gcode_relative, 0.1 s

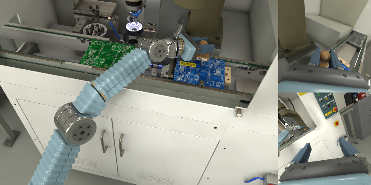R 314 -252 146, 91 40 -7, 37 -88 -29, 94. L 784 308 208, 96 -9 -26, -9 -100 0, 30. Camera 209 -163 760, 35 55 -75, 85 -52 1

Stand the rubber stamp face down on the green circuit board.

T1 G91 G1 X0.0 Y-0.1 Z0.0
T2 G91 G1 X-18.6 Y9.7 Z1.4 A0.0 B0.0 C0.0 S0.0
